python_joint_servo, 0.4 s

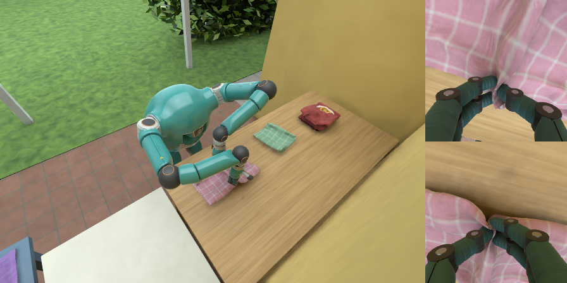R joints 123 43 -75 93 -83 91 -27, 507 -10 860, 0 0 -100, 24 -97 0, 0, tips 0 -12 145, 12 0 146, -12 2 145. L joints 150 44 -103 120 -66 64 21, 367 -3 858, 0 0 -100, 25 -97 0, 0, tips 0 9 145, 12 -6 147, -12 -6 146. Torso joints 336. Base. Camera 811 -430 1763, -49 42 -76, 63 77 2
right.servo_j([2.143, 0.757, -1.308, 1.628, -1.442, 1.597, -0.469])
right.gripper.move(0.000)
right.move_thumb(0.000, -0.012, 0.145)
right.move_index(0.012, 0.000, 0.146)
right.move_middle(-0.012, 0.002, 0.145)
left.servo_j([2.625, 0.770, -1.793, 2.089, -1.159, 1.119, 0.363])
left.gripper.move(0.000)
left.move_thumb(0.000, 0.009, 0.145)
left.move_index(0.012, -0.006, 0.147)
left.move_middle(-0.012, -0.006, 0.146)
torso.move(0.336)
base.move(0.000, 0.000, 0.000)

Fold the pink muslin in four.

right.servo_j([2.201, 0.748, -1.275, 1.584, -1.391, 1.658, -0.481])
right.move_thumb(0.000, 0.006, 0.136)
right.move_index(0.012, -0.015, 0.139)
right.move_middle(-0.012, -0.010, 0.139)
left.servo_j([2.668, 0.818, -1.737, 2.069, -1.076, 1.199, 0.316])
left.move_thumb(0.000, -0.008, 0.136)
left.move_index(0.012, 0.008, 0.140)
left.move_middle(-0.012, 0.006, 0.140)
